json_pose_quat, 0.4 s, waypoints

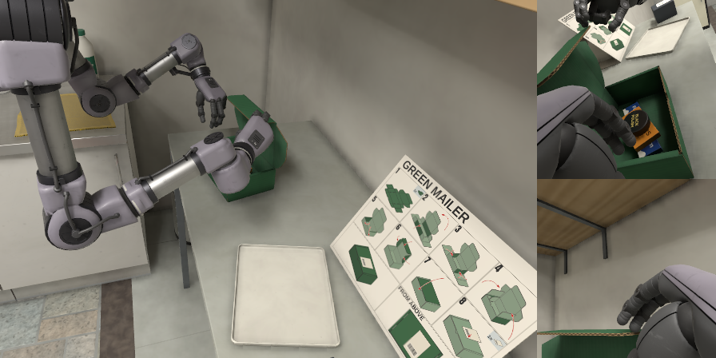R 479 -95 228, 34 86 -39, 74 1 67, 37, tips 15 21 125, 23 72 125, 5 74 125, -11 40 66, -27 38 59. L 455 140 132, -10 -12 -99, -33 94 -8, 36, tips 15 -21 124, 23 -72 125, 5 -72 125, -11 -40 65, -27 -37 59. Base. Camera 51 -904 722, 43 69 -59, 87 -49 7
{"right": {"position": [0.479, -0.095, 0.228], "rotation": [0.104, -0.448, -0.704, -0.541], "gripper": 0.037, "thumb": [0.015, 0.021, 0.125], "index": [0.023, 0.072, 0.125], "middle": [0.005, 0.074, 0.125], "ring": [-0.011, 0.040, 0.066], "little": [-0.027, 0.038, 0.059]}, "left": {"position": [0.455, 0.140, 0.132], "rotation": [0.061, 0.164, -0.983, 0.049], "gripper": 0.036, "thumb": [0.015, -0.021, 0.124], "index": [0.023, -0.072, 0.125], "middle": [0.005, -0.072, 0.125], "ring": [-0.011, -0.040, 0.065], "little": [-0.027, -0.037, 0.059]}, "base": [0.000, 0.000, 0.000]}

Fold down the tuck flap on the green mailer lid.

{"right": {"position": [0.485, -0.130, 0.225], "rotation": [0.166, -0.479, -0.704, -0.498], "gripper": 0.035, "index": [0.023, 0.073, 0.125], "middle": [0.005, 0.071, 0.125], "ring": [-0.012, 0.040, 0.066], "little": [-0.027, 0.037, 0.059]}, "left": {"position": [0.464, 0.161, 0.147], "rotation": [0.160, 0.271, -0.945, 0.087], "index": [0.023, -0.073, 0.125], "ring": [-0.012, -0.040, 0.065]}}
